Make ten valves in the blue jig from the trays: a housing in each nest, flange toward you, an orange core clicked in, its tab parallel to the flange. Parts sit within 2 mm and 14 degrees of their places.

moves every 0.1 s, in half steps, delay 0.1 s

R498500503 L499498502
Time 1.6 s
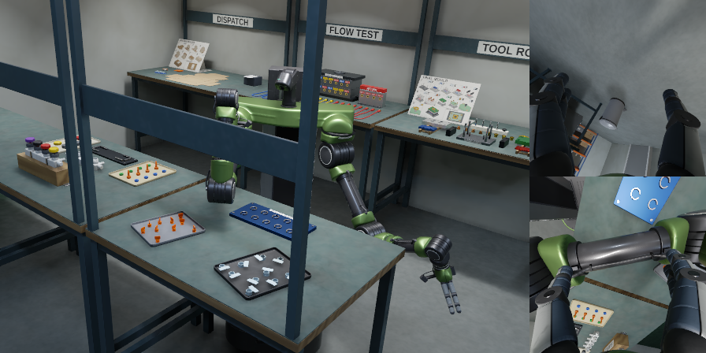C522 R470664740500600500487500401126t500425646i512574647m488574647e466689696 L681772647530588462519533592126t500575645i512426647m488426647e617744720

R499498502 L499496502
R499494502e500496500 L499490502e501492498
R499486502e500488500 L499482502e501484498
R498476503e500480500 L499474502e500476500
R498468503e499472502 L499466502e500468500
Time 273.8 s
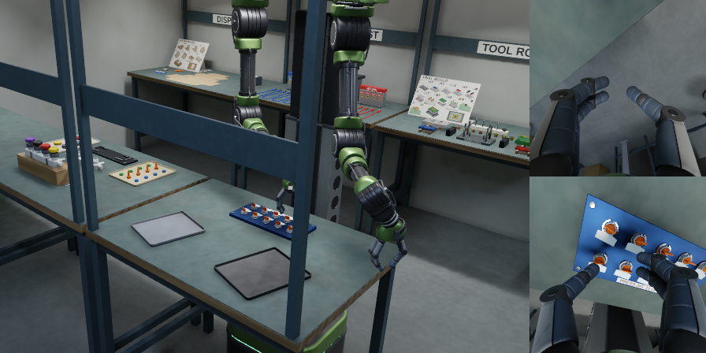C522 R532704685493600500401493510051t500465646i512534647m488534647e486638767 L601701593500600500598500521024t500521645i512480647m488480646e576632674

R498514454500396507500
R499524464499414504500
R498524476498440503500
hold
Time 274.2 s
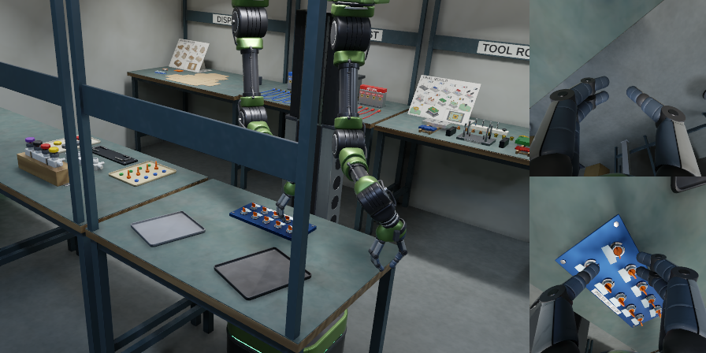C522 R532706677491599495413489452051t500465645i512534647m488534647e492635752 L601701593500600500598500521024t500521645i512480647m488480646e576632674

hold
hold
hold
R500500503500500500500
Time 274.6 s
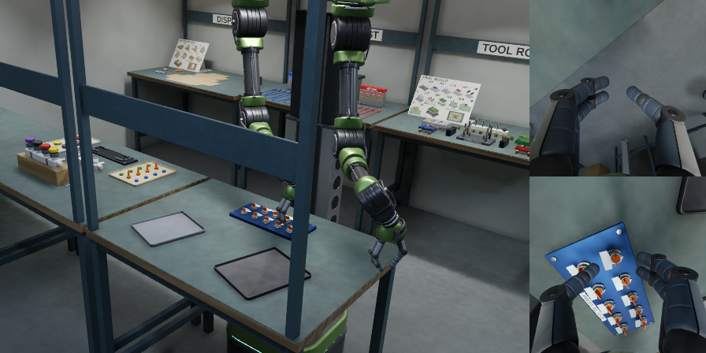C522 R532708675491599493420488441051t500465645i512534647m488534647e493635749 L601701593500600500598500521024t500521645i512480647m488480646e576632674

hold
R499502502
R499506502
R498512503
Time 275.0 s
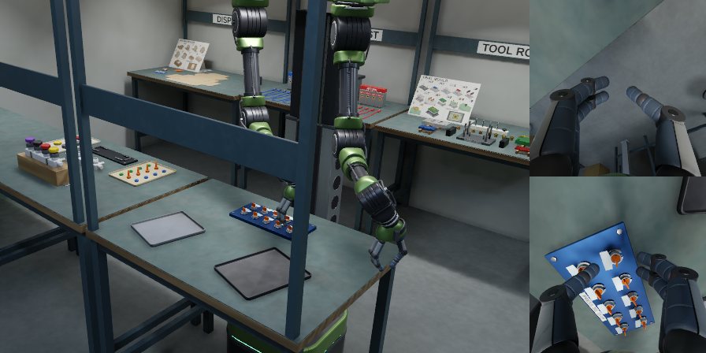C522 R532708675491599493421488440051t500465645i512534647m488534647e493635748 L601701593500600500598500521024t500521645i512480647m488480646e576632674

R498518503
R499520502
R499520502
hold
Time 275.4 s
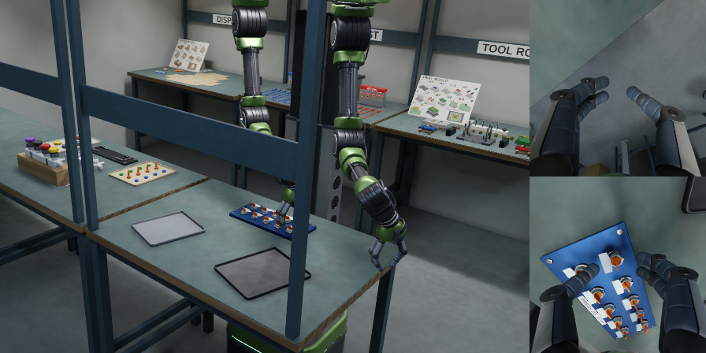C522 R531711675491599493421488440051t500465645i512534647m488534647e493634748 L601701593500600500598500521024t500521645i512480647m488480646e576632674

hold
hold
R500500503
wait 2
Rt500505500i500494500m500494500
hold
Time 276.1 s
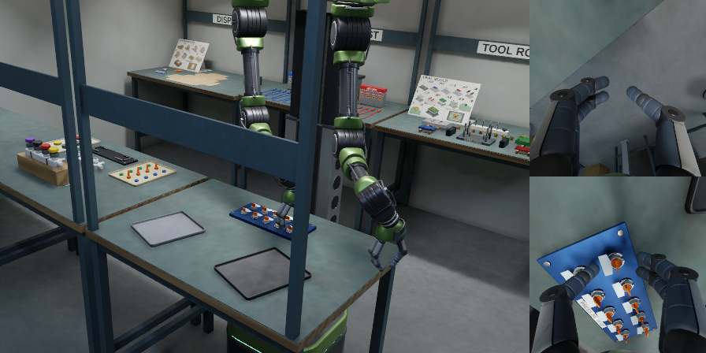C522 R531713675491599493420488440051t500465645i512534647m488534647e493634748 L601701593500600500598500521024t500521645i512480647m488480646e576632674

Rt500505500
Rt500505500i500494500m500494500
Rt500505500i500494500m500494500
Rt500505500i500494500m500494500
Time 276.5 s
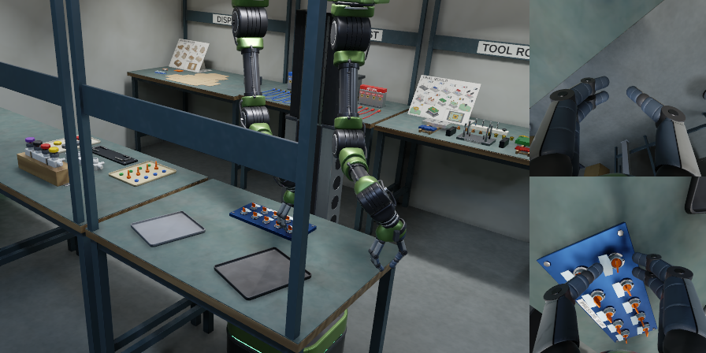C522 R531713675491599493420488440038t500471646i512527647m488527647e493634748 L601701593500600500598500521024t500521645i512480647m488480646e576632674

Rt500505500i500494500m500494500
Rt500505500i500494500m500494500
Rt500505500i500494500m500494500
Rt500505500i500494500m500494500
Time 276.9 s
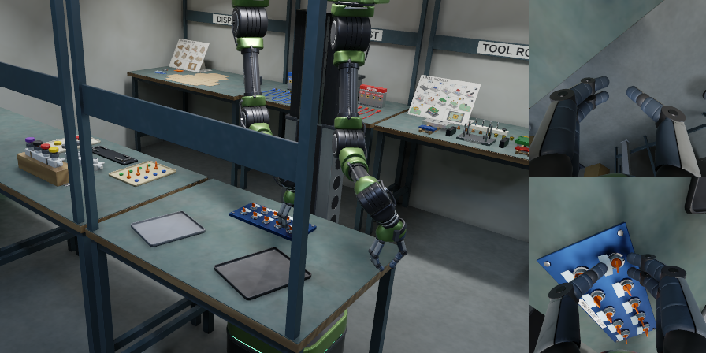C522 R531713675491599493420488440025t500477645i512520647m488520647e493634748 L601701593500600500598500521024t500521645i512480647m488480646e576632674

Rt500505500i500494500m500494500
Rt500505500i500494500m500494500
Rt500505500i500494500m500494500
Rt500505500i500494500m500494500
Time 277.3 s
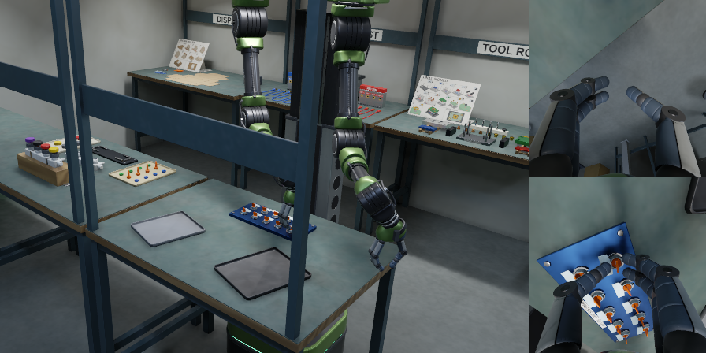C522 R531713675491599493420488440015t500482645i512515647m488514647e493634748 L601701593500600500598500521024t500521645i512480647m488480646e576632674

Rt500505500i500494499m500494499
Rt500505500i500494499m500494499
Rt500505500i500494500m500495500
Rt500505500i500496500
